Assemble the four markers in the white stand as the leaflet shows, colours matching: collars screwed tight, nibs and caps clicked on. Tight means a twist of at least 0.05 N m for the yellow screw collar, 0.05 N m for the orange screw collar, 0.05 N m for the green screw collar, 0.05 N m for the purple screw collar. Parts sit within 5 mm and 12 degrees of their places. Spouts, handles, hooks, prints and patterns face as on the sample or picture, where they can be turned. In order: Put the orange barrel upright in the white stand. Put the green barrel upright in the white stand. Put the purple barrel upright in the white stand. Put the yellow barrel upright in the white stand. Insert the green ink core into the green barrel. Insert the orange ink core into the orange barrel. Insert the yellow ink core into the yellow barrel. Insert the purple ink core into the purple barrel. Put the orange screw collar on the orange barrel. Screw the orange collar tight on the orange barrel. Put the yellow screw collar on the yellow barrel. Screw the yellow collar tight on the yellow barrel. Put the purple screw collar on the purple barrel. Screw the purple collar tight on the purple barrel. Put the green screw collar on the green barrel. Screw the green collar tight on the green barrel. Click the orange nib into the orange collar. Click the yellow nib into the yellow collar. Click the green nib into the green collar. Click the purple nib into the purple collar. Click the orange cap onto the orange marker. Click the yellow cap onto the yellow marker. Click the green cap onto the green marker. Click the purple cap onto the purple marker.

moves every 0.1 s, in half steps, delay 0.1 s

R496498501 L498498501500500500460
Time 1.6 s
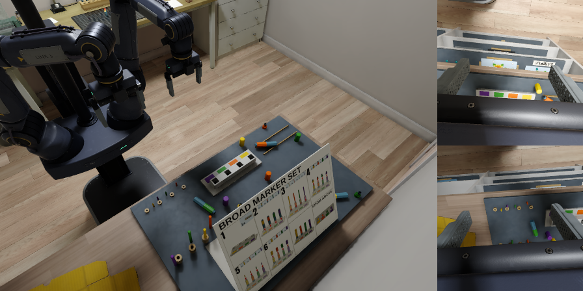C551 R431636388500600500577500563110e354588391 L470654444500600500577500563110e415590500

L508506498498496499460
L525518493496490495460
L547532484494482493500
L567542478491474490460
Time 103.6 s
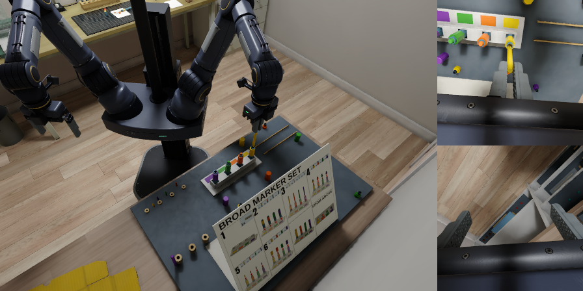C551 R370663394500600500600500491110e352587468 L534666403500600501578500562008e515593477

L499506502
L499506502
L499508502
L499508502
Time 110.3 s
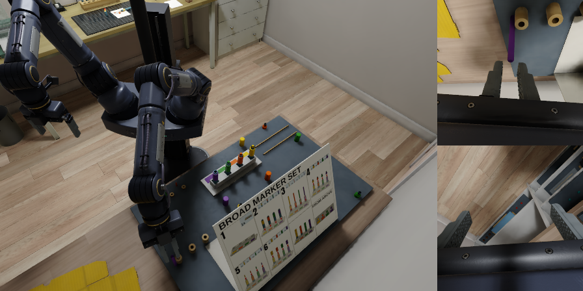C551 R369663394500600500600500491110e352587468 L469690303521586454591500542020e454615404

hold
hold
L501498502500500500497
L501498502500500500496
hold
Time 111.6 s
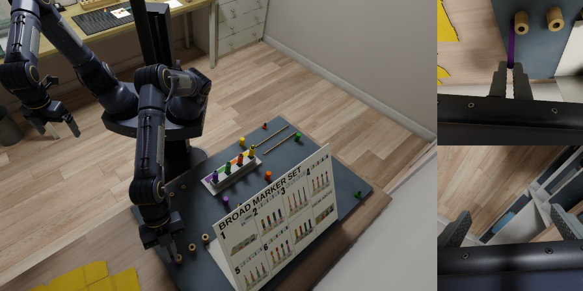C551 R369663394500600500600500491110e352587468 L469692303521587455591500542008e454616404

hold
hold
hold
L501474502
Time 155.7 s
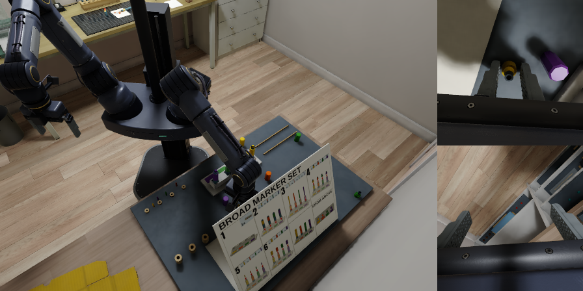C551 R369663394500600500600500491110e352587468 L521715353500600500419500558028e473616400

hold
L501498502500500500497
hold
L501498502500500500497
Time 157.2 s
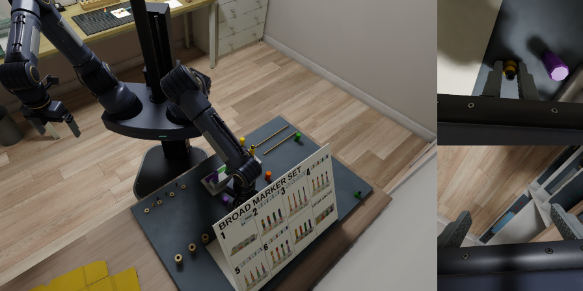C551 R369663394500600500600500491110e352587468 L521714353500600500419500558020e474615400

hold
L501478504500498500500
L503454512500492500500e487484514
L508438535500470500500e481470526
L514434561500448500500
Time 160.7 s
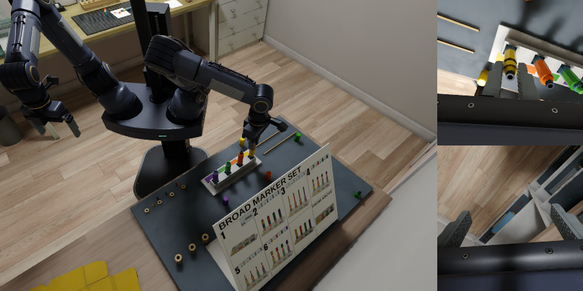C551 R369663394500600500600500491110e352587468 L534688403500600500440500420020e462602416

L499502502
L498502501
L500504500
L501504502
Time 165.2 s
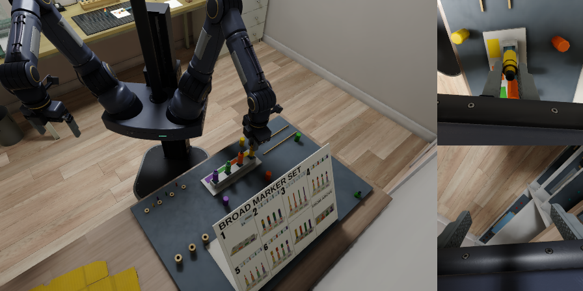C551 R369663394500600500600500491110e352587468 L534690403501600500527500404020e504588461

L501500502500610500500
L501500502500612500500
L499500502500606500500
L499500502500576500500
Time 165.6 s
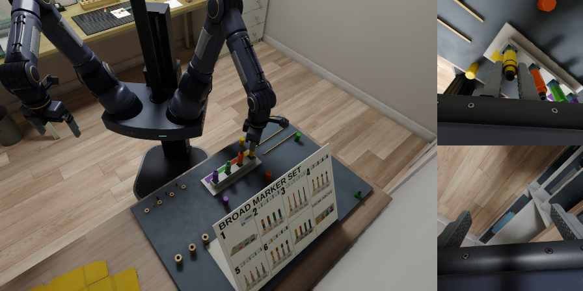C551 R369663394500600500600500491110e352587468 L534690403501600500451500413020e505588461

L501500502500544500500
L501500502500524500500
L499500502500520500500
L499500502500522500500
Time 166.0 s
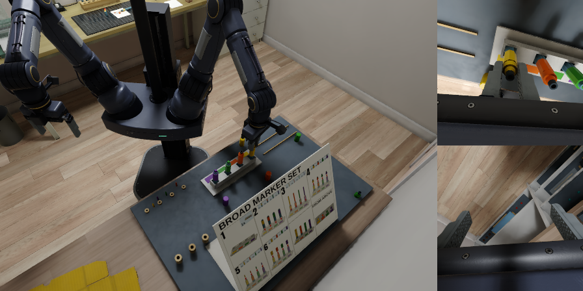C551 R369663394500600500600500491110e352587468 L534690402500600500433500426020e505588461

L501500502500522500500
hold
L499500502500504500500
hold
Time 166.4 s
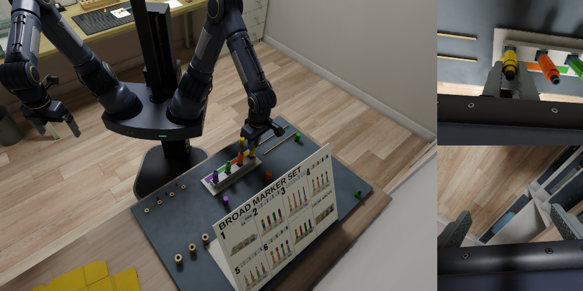C551 R369663394500600500600500491110e352587468 L534690403500600500424500435020e505588461

hold
L501500502500500500509
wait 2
L498500501
L498498501500494500500
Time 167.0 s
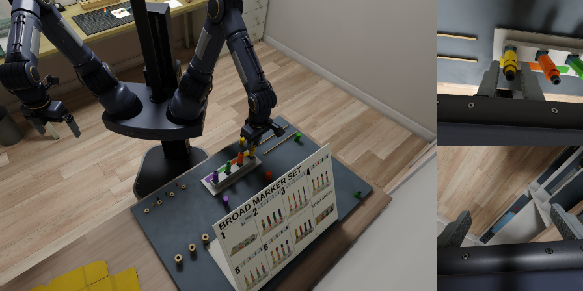C551 R369663394500600500600500491110e352587468 L534690403500600500424500435029e505588461

L499498502500472500500
L499496502499444498500
L499496502499414498500
L501498502500394500500
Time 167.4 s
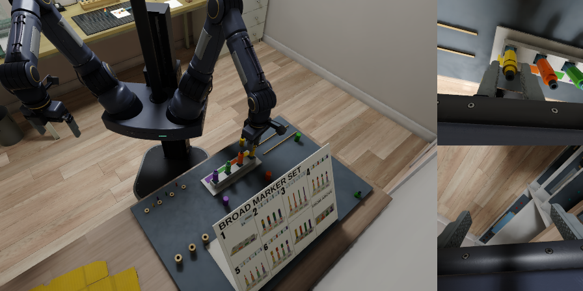C551 R370663394500600500600500491110e352587468 L534690402501600500445501417029e505588462

L501500502498386501500
L501498502500384500500
L499498502500384500500
L499498502500382500500
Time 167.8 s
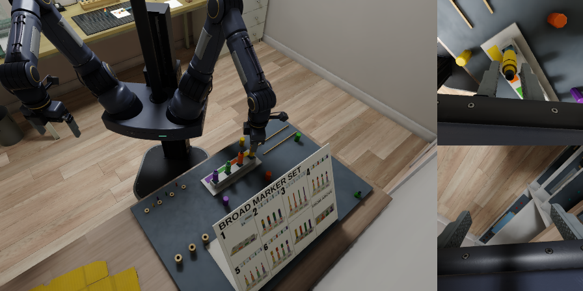C551 R370663394500600500600500491110e352587468 L534690402500600500524500403029e504588461

L499498502500386500500e492498494
L499498502500384500500
L498498501500382500500
L501500504500384500500
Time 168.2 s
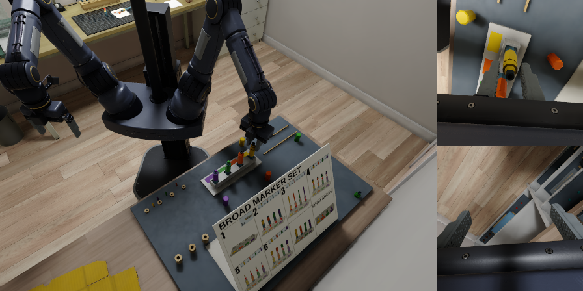C551 R369663394500600500600500491110e352587468 L534689402500600501588500452029e503588460

L501500502500382500500
L499498502500384500500
L499498502500384500500
L499498502500382500500e493498496
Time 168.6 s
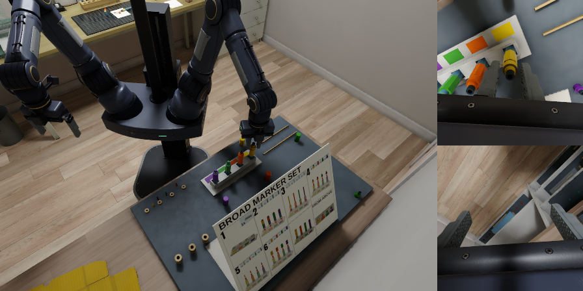C551 R369663394500600500600500491110e352587468 L534690402500600501594500534029e503588460

L499498502500382500500
L498498501500384500500
L501500502500384500500e484496488
L501500502500384500500e474494481
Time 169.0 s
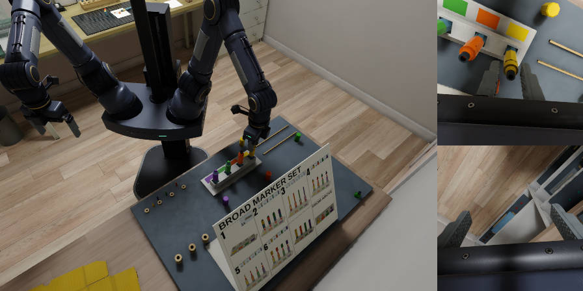C551 R369663394500600500600500491110e352587468 L534690402499600500536500593029e500587458

L499498502500386500500
L499498502500384500500
L499498502500386500500
L499498502499386498500
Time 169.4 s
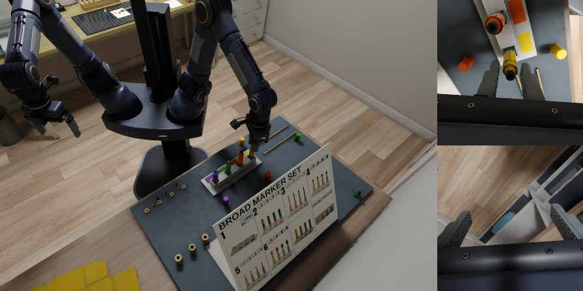C551 R369663394500600500600500491110e352587468 L534690402499600500455500589029e492586451

L501498502499382498500
L501500502500384500500
L501500502500386500500
L499498502500384500500
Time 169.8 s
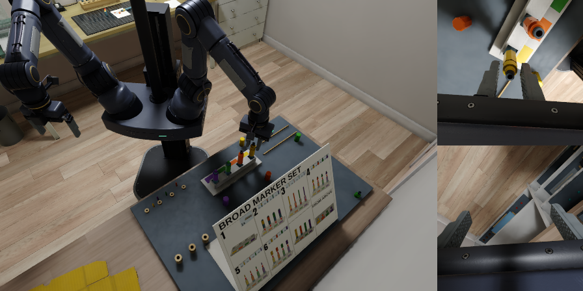C551 R369663394500600500600500491110e352587468 L534690402500600500403500526029e478589437

L499498502500384500500
L501500502500386500500
L501500502500406500500
L501498502500424500497e475524464
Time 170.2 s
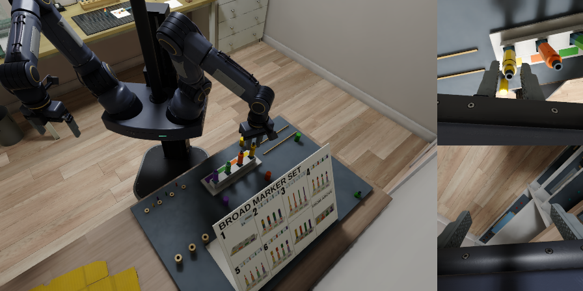C551 R369663394500600500600500491110e352587468 L534690402500600500415500447029e467596424

L499498502500456500500
hold
hold
L501500502500502500497
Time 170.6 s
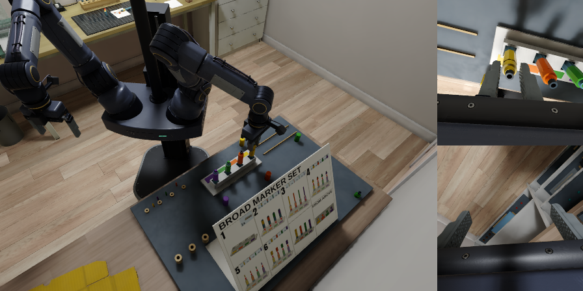C551 R369663394500600500600500491110e352587468 L534689402500600500433500426026e466597422

hold
L501498502500500500497
hold
L499498502498500501497
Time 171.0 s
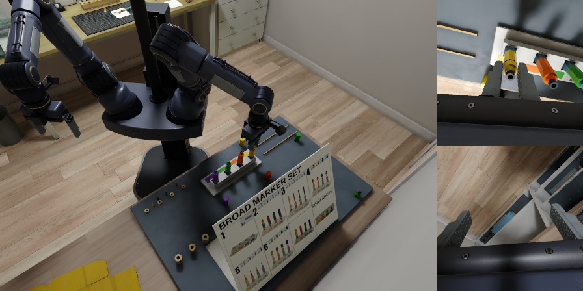C551 R369663394500600500600500491110e352587468 L534689402500600500432500426020e466597422

hold
hold
hold
L501500502500526500500
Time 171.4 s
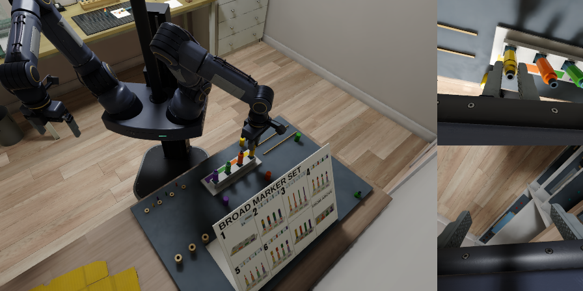C551 R369663394500600500600500491110e352587468 L534689403500600500432500426020e466597422

L501502502500556500500
L501500502500584500500
L498500501500594500500
L498500501500578500500
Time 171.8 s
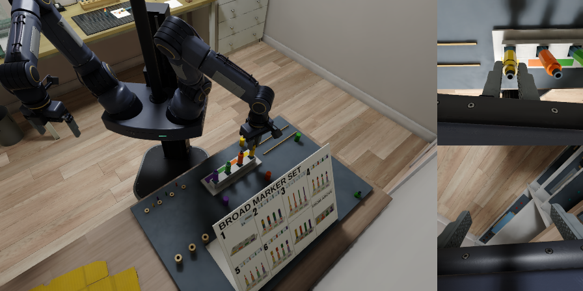C551 R369663394500600500600500491110e352587468 L534690403500600500407500462020e472592430

L501500502500554500500
L501500502498540501500
L501500502498534501500
L499500502500534500500
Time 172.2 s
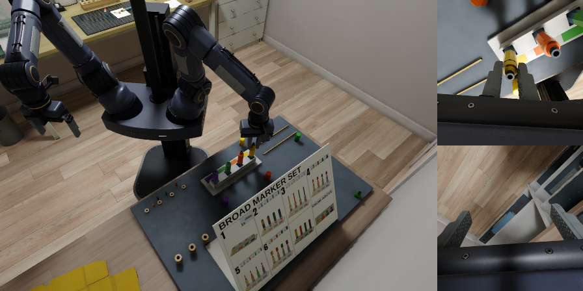C551 R369663394500600500600500491110e352587468 L534690402500600500400500498020e475590434

L498500501500540500500
L498500501500566500500e537486539
L501500502500592500500
L501500502498606501500
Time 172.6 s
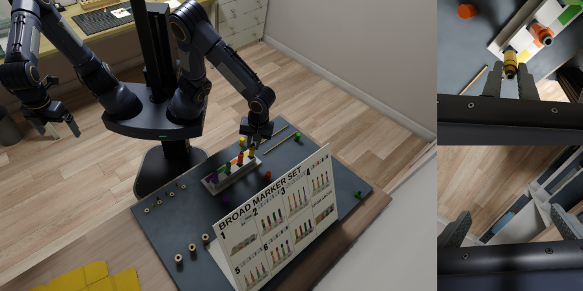C551 R369663394500600500600500491110e352587468 L534690402500600500408500540020e483587443

L501500502498608501500
L499500502500610500500
L500500500500610500500
L501500502500610500500
